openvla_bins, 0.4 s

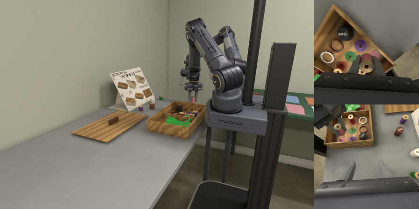R 218 -156 1639, -25 93 -27, -91 -13 40, 60. L 245 -30 1467, -1 95 30, 98 -6 21, 32. Base. Camera 510, 1 -95 -30

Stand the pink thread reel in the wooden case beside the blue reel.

128 128 128 128 128 128 140 149 147 119 129 136 129 62 128 128 128
